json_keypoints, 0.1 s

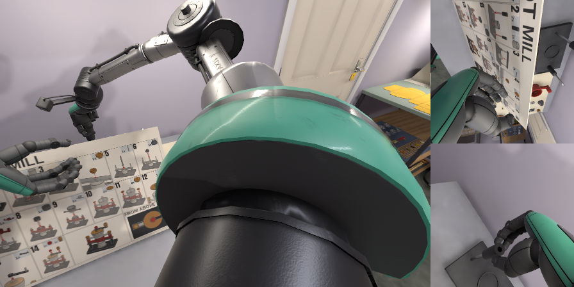R 585 -469 171, 0 1 -100, 95 -32 0, 13, tips 15 30 124, 24 60 125, 6 57 125, -10 43 56, -22 41 51. L 419 -286 283, -27 -95 -17, 1 -18 98, 30, tips 15 -24 124, 21 -69 126, 4 -69 125, -12 -70 122, -28 -72 109. Base. Head -73 38. Camera 44 -83 565, 20 -76 -62, -96 -29 4
{"right": {"points": [585.0, -469.8, 291.4, 569.2, -463.7, 171.4, 600.5, -474.4, 171.3], "thumb": [15.0, 30.4, 124.0], "index": [23.6, 59.8, 125.0], "middle": [6.0, 57.1, 124.9], "ring": [-10.1, 43.4, 55.8], "little": [-21.6, 41.4, 51.0]}, "left": {"points": [452.2, -172.9, 303.9, 419.7, -291.0, 307.7, 419.1, -281.9, 258.8], "thumb": [15.3, -24.3, 124.3], "index": [20.9, -69.2, 125.6], "middle": [4.1, -68.9, 125.4], "ring": [-12.4, -69.8, 121.7], "little": [-27.5, -72.0, 109.1]}, "base": [0.0, 0.0, 0.000], "head": [-1.279, 0.660]}

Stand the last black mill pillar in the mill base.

{"right": {"points": [585.0, -470.2, 266.8, 575.3, -466.1, 146.8, 594.5, -472.6, 146.8], "thumb": [16.7, 43.1, 120.2], "index": [22.8, 52.8, 123.1], "middle": [6.4, 51.9, 122.5], "ring": [-10.2, 43.7, 55.5], "little": [-21.1, 41.4, 51.0]}, "left": {"points": [452.2, -172.6, 304.0, 419.7, -290.7, 307.9, 419.0, -281.6, 258.8], "thumb": [15.2, -24.4, 124.0], "index": [20.9, -68.4, 125.1], "little": [-27.5, -71.9, 109.1]}}
